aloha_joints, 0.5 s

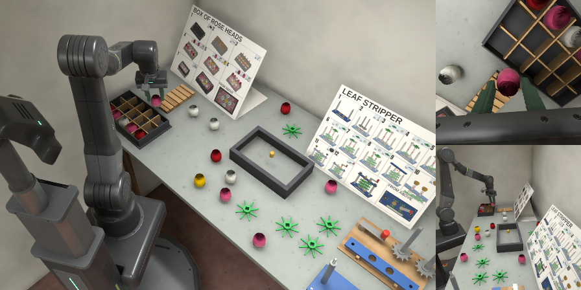R joints -9 22 95 0 58 -6, 497 6 112, 8 1 -100, -26 97 -1, 40. Torso joints 346. Base. Camera -513 -497 1151, 62 16 -77, 25 -97 0
[-0.163, 0.384, 1.659, -0.001, 1.013, -0.097, 0.37, 0.346, 0.000, 0.000, 0.000]

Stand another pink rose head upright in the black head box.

[-0.465, 0.443, 1.580, -0.022, 1.031, 0.215, 0.33, 0.346, 0.000, 0.000, 0.000]
